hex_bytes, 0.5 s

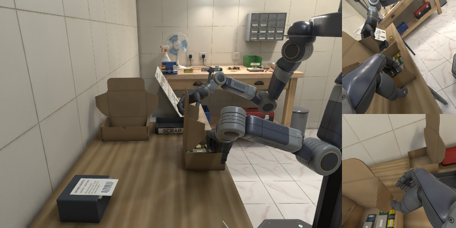R 73 332 1023, -19 58 -79, -97 0 23, 38, tips 15 20 124, 21 73 125, 4 73 125, -13 73 122, -28 76 110. L 172 407 753, -2 98 21, 0 21 -98, 46, tips 14 -17 124, 21 -77 125, 4 -78 125, -13 -78 121, -27 -79 109. Base. Camera 1289, 0 32 95, 100 1 0

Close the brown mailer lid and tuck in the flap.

B738DA52C97E2F35FEDA18018687E48007B37F28007D27FF7FF7EB8027FF7C87F77FC7F98028008008007CD800800800800800800800800800800800800800800800800800800
